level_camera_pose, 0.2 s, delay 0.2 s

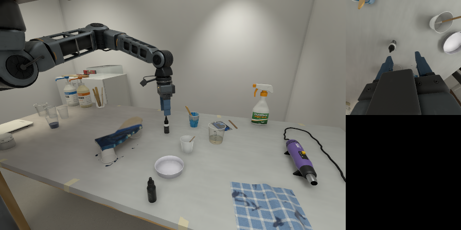R -41 254 706, 1 100 -1, 26 -1 -97, 62. Camera 397, -1 37 93, 100 3 0
R490564427501600499526499403062

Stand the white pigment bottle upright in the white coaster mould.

R490566438501600499540499408062
